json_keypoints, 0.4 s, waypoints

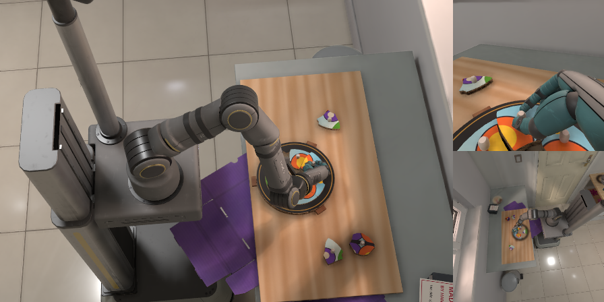R 506 62 817, 2 71 -70, 100 -1 1, 4, tips 13 27 104, 13 49 105, 5 37 59. Base. Camera 247 -712 2503, 0 44 -90, 100 -7 -3
{"arm": {"points": [503.9, -24.2, 900.6, 494.0, 61.7, 816.5, 517.5, 61.5, 816.8], "thumb": [13.0, 26.6, 104.0], "index": [13.3, 48.6, 105.5], "middle": [5.0, 37.0, 58.9]}, "base": [0.0, 0.0, 0.000]}

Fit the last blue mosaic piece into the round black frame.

{"arm": {"points": [503.6, -24.1, 891.5, 495.5, 61.7, 807.4, 515.5, 61.5, 807.6], "thumb": [13.1, 28.8, 103.5], "index": [13.5, 46.9, 105.0], "middle": [4.9, 36.9, 58.7]}, "base": [0.2, 0.1, 0.000]}
